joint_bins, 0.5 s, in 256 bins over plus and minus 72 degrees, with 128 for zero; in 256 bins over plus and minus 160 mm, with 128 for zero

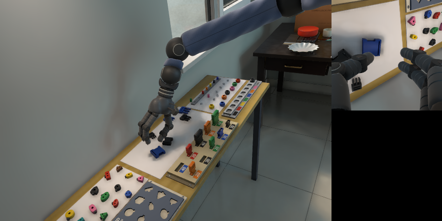R joints 64 44 -84 86 -51 -1 54, 851 -185 87, 18 46 -87, 28 82 49, 50, tips 0 -37 177, 15 36 178, -15 35 178. Torso joints 867. Base. Camera 304 387 691, 53 -66 -53, -83 -54 -16

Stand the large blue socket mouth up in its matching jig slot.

97 133 156 122 149 150 194 84 128 128 128 128 128 128 128 128 128 129 128 128 128
